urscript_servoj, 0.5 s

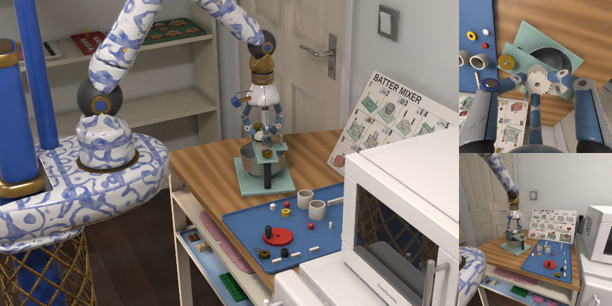R joints 12 25 7 111 -5 43 -73, 483 -51 951, 0 -1 -100, 34 94 -1, 40, tips 0 -24 146, 27 15 146, -24 14 146. Torso joints 564. Base. Camera -266 -1564 1753, 35 82 -45, 91 -41 -4
servoj([0.2101, 0.4431, 0.1182, 1.9448, -0.0898, 0.7542, -1.2656])
rq_move(184)
set_thumb([0.000, -0.024, 0.146])
set_index([0.027, 0.015, 0.146])
set_middle([-0.024, 0.014, 0.146])
set_torso([0.564])
set_base([0.000, 0.000, 0.0000])

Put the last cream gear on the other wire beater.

servoj([0.2076, 0.4672, 0.1155, 1.9527, -0.0948, 0.7227, -1.2610])
rq_move(210)
set_thumb([0.000, -0.016, 0.144])
set_index([0.016, 0.009, 0.142])
set_middle([-0.014, 0.008, 0.142])
set_base([0.000, 0.000, 0.0001])
